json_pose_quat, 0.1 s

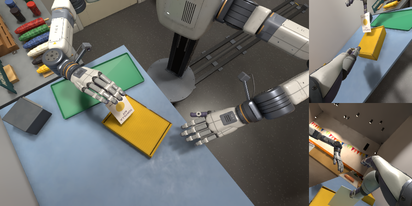R 614 15 1060, 2 85 -52, 2 52 85, 96, tips 16 -7 123, 21 105 124, 4 106 125, -12 107 122, -28 103 103. L 503 325 965, 4 -3 -100, -74 67 -5, 29, tips 56 -104 74, 26 -143 96, 4 -153 102, -18 -144 98, -40 -123 85. Base. Camera 736 211 1537, -33 -15 -93, -53 85 5
{"right": {"position": [0.614, 0.015, 1.060], "rotation": [0.007, 0.013, 0.872, 0.489], "gripper": 0.096, "thumb": [0.016, -0.007, 0.123], "index": [0.021, 0.105, 0.124], "middle": [0.004, 0.106, 0.125], "ring": [-0.012, 0.107, 0.122], "little": [-0.028, 0.103, 0.103]}, "left": {"position": [0.503, 0.325, 0.965], "rotation": [0.010, -0.406, 0.914, -0.023], "gripper": 0.029, "thumb": [0.056, -0.104, 0.074], "index": [0.026, -0.143, 0.096], "middle": [0.004, -0.153, 0.102], "ring": [-0.018, -0.144, 0.098], "little": [-0.040, -0.123, 0.085]}, "base": [0.000, 0.000, 0.000]}

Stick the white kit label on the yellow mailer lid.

{"right": {"position": [0.617, 0.070, 1.054], "rotation": [0.007, 0.014, 0.858, 0.514], "middle": [0.004, 0.107, 0.125], "ring": [-0.012, 0.106, 0.121], "little": [-0.029, 0.105, 0.103]}, "left": {"position": [0.512, 0.314, 0.955], "rotation": [0.010, -0.390, 0.920, -0.024], "thumb": [0.056, -0.105, 0.074], "index": [0.027, -0.143, 0.096], "little": [-0.040, -0.122, 0.085]}}
